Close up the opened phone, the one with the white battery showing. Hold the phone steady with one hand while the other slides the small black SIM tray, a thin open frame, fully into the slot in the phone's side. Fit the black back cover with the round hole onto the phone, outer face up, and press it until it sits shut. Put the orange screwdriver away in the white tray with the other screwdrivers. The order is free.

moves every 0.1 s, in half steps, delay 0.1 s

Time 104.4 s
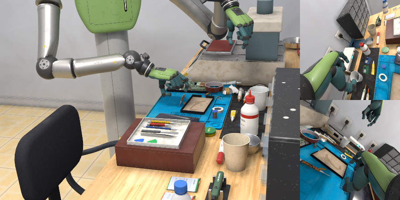C521 R519638615536593490589463474031t516516608i516579612m506544574r490540566l479539560e394607629 L573593606500600500458500591040t515491615i515415617m506457574r490459566l478461559e570597695

R523504589505498517500t501511499i501490498
R521506588504498515500t501509500i501490500
R518510578504500514500t501505500i501495500e541512531
R513522557503500510500t500503500i500495500
R508532531502500506500t499494499i500497499m500500499r500500499
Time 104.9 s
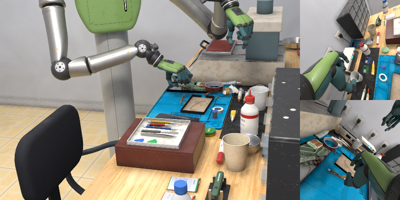C521 R523640636523597494593476474011t518529607i517567608m506543574r490540566l479539560e406612638 L573593606500600500458500591040t515491615i515415617m506457574r490459566l478461559e570597695

R504530514t499495500i500498500m500501500r500499500
R502524506501500502500t500501500i500499500m500500501r500500501
R500514500t501503500i500499500m500500501r500500501
Rt501504500
Rt500501499i500497499m500500499r500500499
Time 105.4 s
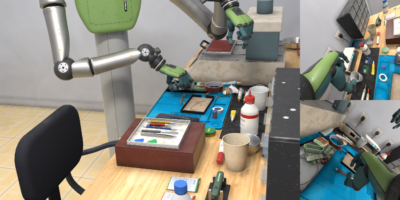C521 R525647640520598494594479473010t517529606i518564608m506543574r490540567l479539560e408614642 L573593606500600500458500591040t515491615i515415617m506457574r490459566l478461559e570597695

Rt500501500i500499500m500501500
Ri500498500m500500499
R500506500i500501500m500500501
R498512499500498500500
R497520497
R498524494
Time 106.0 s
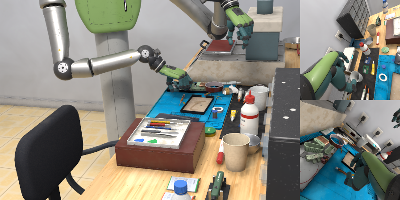C521 R524648640520598494594479474009t517530606i518564608m506543574r490540566l479539560e407614642 L573593606500600500458500591040t515491615i515415617m506457574r490459566l478461559e570597695

R499526498
R499524498
R500522500
R500518500
R500514500
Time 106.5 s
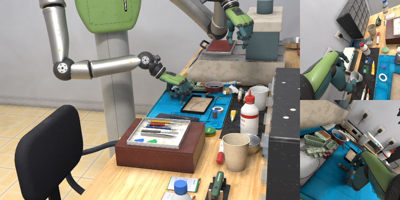C521 R524655639520598494594479474009t517530606i518564608m506543575r490540566l479539560e406614643 L573593606500600500458500591040t515491615i515415617m506457574r490459566l478461559e570597695

R500510500
hold
R500504500
hold
Rt501500500
Rt500503500i500497500
Rt500505500i500495500
hold
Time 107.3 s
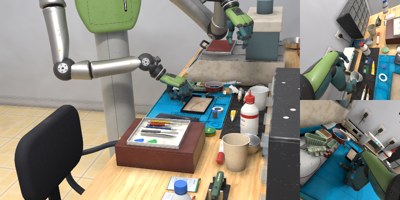C521 R524656639520598495594480474008t517530606i518564608m506543575r490540566l479539560e407615643 L573593606500600500458500591040t515491615i515415617m506457574r490459566l478461559e570597695

Ri501495500
Ri501495500
Rt501503500i501495500
Rt501503500i499500500
Rt500503500i499502500
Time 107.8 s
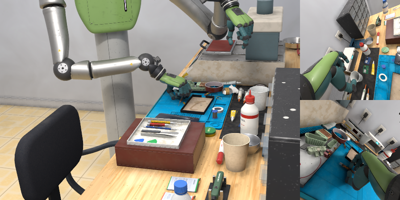C521 R524656639520598495594480474001t517534607i519556608m506543575r490540566l479539560e407615643 L573593606500600500458500591040t515491615i515415617m506457574r490459566l478461559e570597695

Rt500503500
Rt500503500i500501500
Rt500503500
Rt500504500
Rt500500499i500498499m500500499
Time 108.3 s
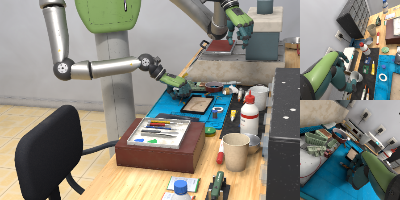C521 R524656639520598494594479474000t517538606i518558608m506544575r490540566l479539560e406615644 L573593606500600500458500591040t515491615i515415617m506457574r490459566l478461559e570597695

Rt501502498i501495498m500500497r500501498l500501498
Rr500500497l501500497
Rm500500497r500500497l501501497
Rm500500497r500500497l501501497
Rm500500497r500500497
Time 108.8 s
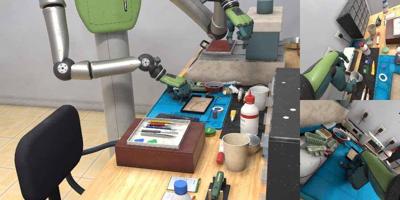C521 R524656639520598494594479474000t518538606i519557608m506544571r490540563l479540556e406615644 L573593606500600500458500591040t515491615i515415617m506457574r490459566l478461559e570597695

Rm500500497r500500497l500500498
Rm500500497r500500497l500500498
R500496500
R500492500m500500497r500501498l500501498
R500484500
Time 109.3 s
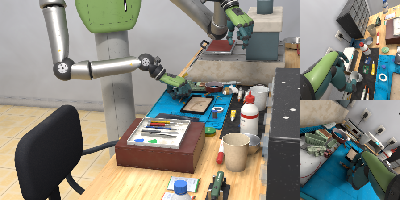C521 R524656639520598494594479474000t518538606i519557608m506544567r490540559l479540553e406615643 L573593606500600500458500591040t515491615i515415617m506457574r490459566l478461559e570597695

R500476500
R499462498m500501499r499501499
R498448494
R496446478502510501500e504492482
R491450457503522503500
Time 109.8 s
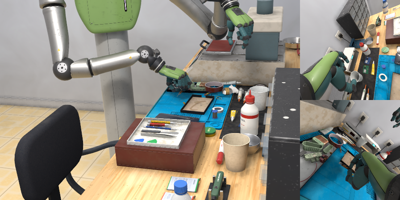C521 R524646638520598494594479473000t518538606i519557608m506545564r490542557l478541552e407614641 L573593606500600500458500591040t515491615i515415617m506457574r490459566l478461559e570597695

R488456429503536505500
R483464409504546507500
R480470400506552509500e523492492
R480470398506552509500e525476460
R481468395504552509500e524458432
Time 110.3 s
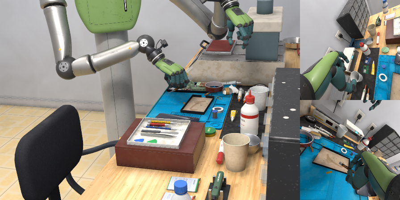C521 R519636616512599493578486439000t518538606i519557608m506545564r490542557l478541552e410612640 L573593606500600500458500591040t515491615i515415617m506457574r490459566l478461559e570597695

R480468392504554507500e524444417
R481476395506552507500e520438418
R479482396505548505500e517434423
R479490394503546503500e513432430
R478496392502546501500e512432437
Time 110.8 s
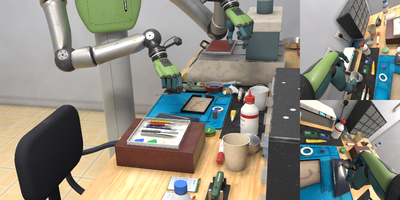C521 R514629591504600495545493411000t518538606i519557608m506545564r490542557l478541552e416598619 L573593606500600500458500591040t515491615i515415617m506457574r490459566l478461559e570597695

R478500390502546499500e514428443
R478502392504544499500e518428450
R478502392503544497500e526428458
R478502390501546498500e535428466
R476500391502546499500e546432478
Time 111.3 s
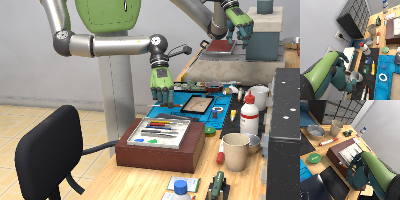C521 R507629558503600496500496400000t518538606i519557608m506545564r490542557l478541552e420579605 L573593606500600500458500591040t515491615i515415617m506457574r490459566l478461559e570597695

R480498398502542499500e557450496
R483500420502532499500e554470509
R488502445502522499500
R492500471500512500500
hold
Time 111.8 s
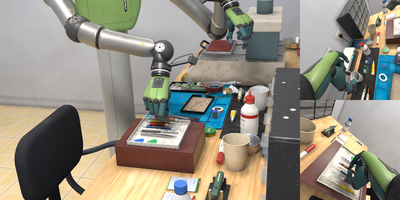C521 R502629537503600498470499405000t518538606i519557608m506545564r490542557l478541552e434567604 L573593606500600500458500591040t515491615i515415617m506457574r490459566l478461559e570597695

hold
hold
R500508500
R502516499
R502524501
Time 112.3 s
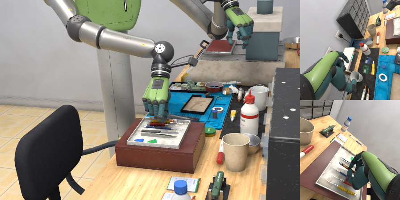C521 R502631536503600498469499405000t518538606i519557608m506545564r490542557l478541552e435567604 L573593606500600500458500591040t515491615i515415617m506457574r490459566l478461559e570597695

R501528502
R500526500
R502522499
R500516500
R498510501
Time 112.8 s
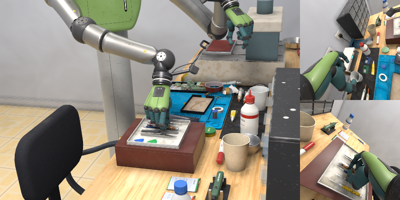C521 R502637537503600498469499405000t518538606i519557608m506545564r490542557l478541552e438569607 L573593606500600500458500591040t515491615i515415617m506457574r490459566l478461559e570597695

R500504500
hold
R500500500
hold
Rt500502499
Rt500501500i500499500
Rt500499500i500501500
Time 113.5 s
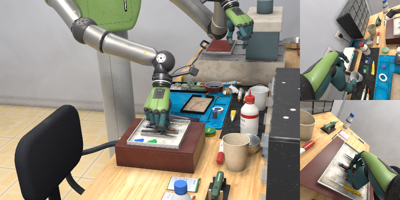C521 R502638537503600498469499405000t518538606i519557608m506545564r490542557l478541552e439569608 L573593606500600500458500591040t515491615i515415617m506457574r490459566l478461559e570597695

Rt500498500i500502500
Rt500497500i500503500
Rt500497500i500503500
Rt500497500i499503500m500499504r500499504l500499503
Rm500500506
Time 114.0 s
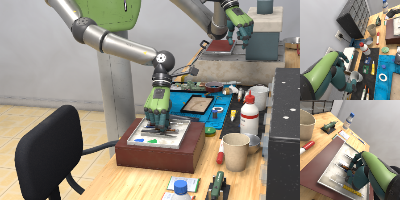C521 R502638537503600498469499405002t518535606i519560608m506545564r490542557l478541552e438569608 L573593606500600500458500591040t515491615i515415617m506457574r490459566l478461559e570597695

Rm500500506
Rm500500504r500500502l500500502
Rr500500502
Rr500500502l501500502
R500496500r500500502
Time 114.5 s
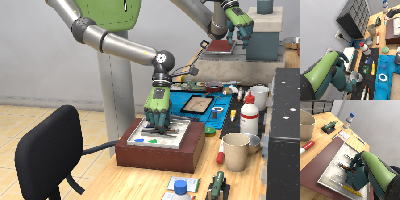C521 R502638537503600498469499405005t518533606i518562608m506544571r490541562l478540556e438569608 L573593606500600500458500591040t515491615i515415617m506457574r490459566l478461559e570597695

R500490500
R500482500m500500501r500500501l500499501
R500468500m500500502r500500502
R499454502l500500501
R489444515m500500502l501500502e455484470
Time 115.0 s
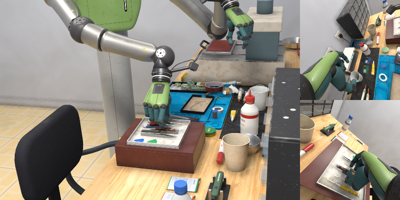C521 R502634537503600497469498405005t518533606i518562608m506544572r490541564l478539558e437568606 L573593606500600500458500591040t515491615i515415617m506457574r490459566l478461559e570597695

R478442528e437478463
R465448546500498500500e423478460
R459458558e424486468
R464470553
R475478538
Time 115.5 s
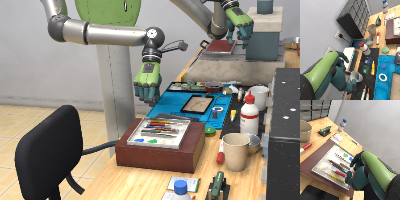C521 R495619547503600496470497405005t518533606i518562608m506544574r490541566l479539560e420564597 L573593606500600500458500591040t515491615i515415617m506457574r490459566l478461559e570597695

R487490520
hold
hold
hold
R500500500
